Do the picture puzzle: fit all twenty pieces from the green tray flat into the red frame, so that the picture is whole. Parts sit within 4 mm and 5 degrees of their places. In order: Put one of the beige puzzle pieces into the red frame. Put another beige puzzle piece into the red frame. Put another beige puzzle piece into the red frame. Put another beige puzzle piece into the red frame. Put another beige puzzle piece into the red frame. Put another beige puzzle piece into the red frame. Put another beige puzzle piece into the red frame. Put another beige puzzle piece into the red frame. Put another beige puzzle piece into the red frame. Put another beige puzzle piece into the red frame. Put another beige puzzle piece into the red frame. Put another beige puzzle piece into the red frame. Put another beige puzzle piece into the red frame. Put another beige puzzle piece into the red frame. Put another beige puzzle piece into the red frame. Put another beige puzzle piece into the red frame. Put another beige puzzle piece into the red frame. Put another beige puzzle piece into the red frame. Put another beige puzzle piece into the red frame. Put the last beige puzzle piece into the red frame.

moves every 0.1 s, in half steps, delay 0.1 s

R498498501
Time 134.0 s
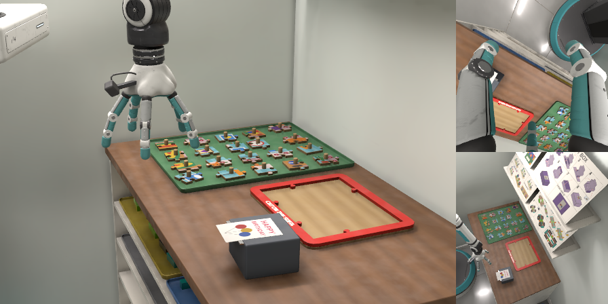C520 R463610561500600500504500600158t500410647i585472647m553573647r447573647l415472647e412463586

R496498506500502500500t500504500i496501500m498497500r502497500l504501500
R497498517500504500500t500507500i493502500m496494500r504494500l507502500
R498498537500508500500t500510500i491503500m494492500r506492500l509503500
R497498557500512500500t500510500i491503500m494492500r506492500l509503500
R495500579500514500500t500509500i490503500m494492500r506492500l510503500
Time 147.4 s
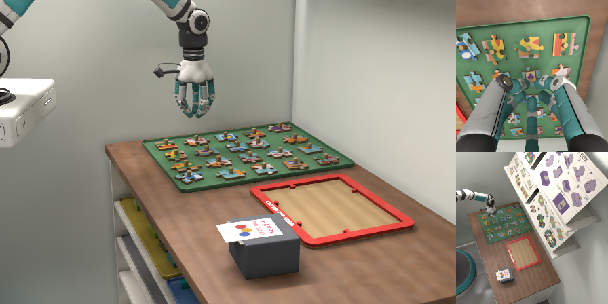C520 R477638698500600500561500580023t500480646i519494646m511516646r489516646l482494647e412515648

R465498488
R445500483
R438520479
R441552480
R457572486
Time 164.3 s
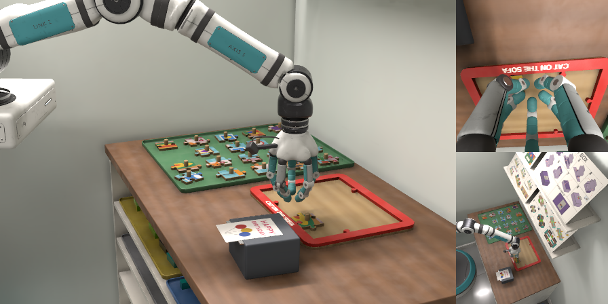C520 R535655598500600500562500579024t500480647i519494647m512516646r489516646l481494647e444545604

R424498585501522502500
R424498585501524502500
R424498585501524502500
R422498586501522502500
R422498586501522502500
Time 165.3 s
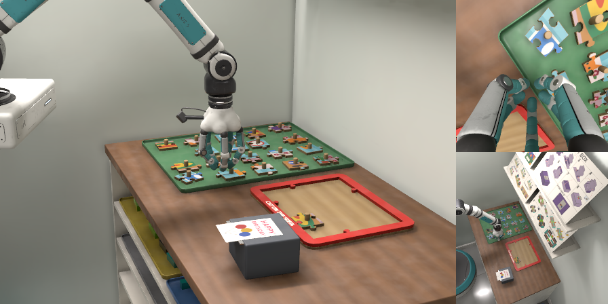C520 R494655644500600500589500546024t500480647i519494647m512516646r489516646l481494647e426518627

R424498585501524502500
R424496585502522499500
R422498586502522499500
R427498581501522502500
R435502571501520502500
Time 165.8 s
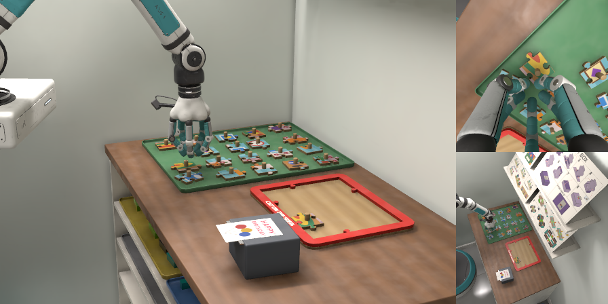C520 R474655668501600500597499526024t500480647i519494647m512516646r489516646l481494647e416513638

R448506557502518499500
R465510538502514499500
R479510520501508502500
R490506507
hold
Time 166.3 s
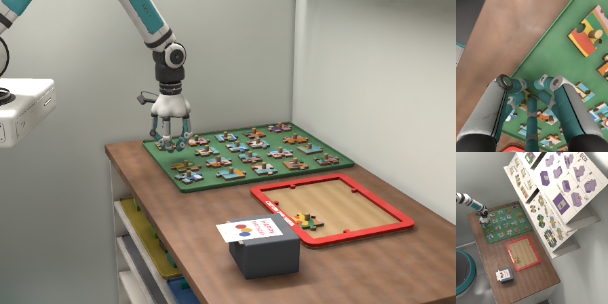C520 R462657681500600499599500512024t500480647i519494647m512516646r489516646l481494647e412513645

hold
Rt500501500i499500500
R496504497t500505500i496501500m498497500r502497500l504501500
R495514498t500506500i495502500r503496500l505502500
R495522498t500506500i495502500m497496500
R495524498t500506500i494502500m497496500r503496500l505502500
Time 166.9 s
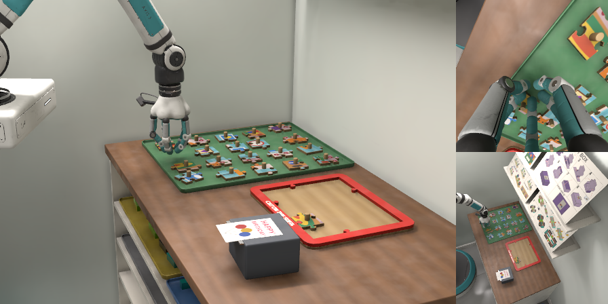C520 R462659682500600500599500512019t500484647i516494647m510514646r490514647l483494647e412514646

R496524497t500506500i494502500m497496500r503496500l505502500
R499524498t500506500i494502500m497496500r503496500l505502500
R500518500t500506499i493502500m497496500r503495500l506502500
R499510498t500506499i491502501m497495500r503495500l507502499
R494502496i492502500m496494500r505493501l509502501
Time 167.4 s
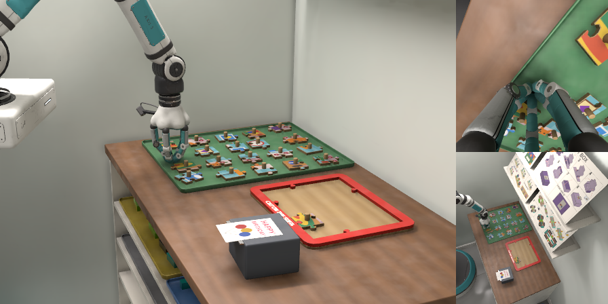C520 R461666682500600500599500512007t500491648i511497649m507510648r493510648l488497648e415518648

R487504491m495492500
R475506490t500509495i489502495m495491494r506492494l510503494
R464508487t500508496i491503496m495492494r504492494l509502495
R453508481m495492493r504492494
R445506476t500507496r505491495
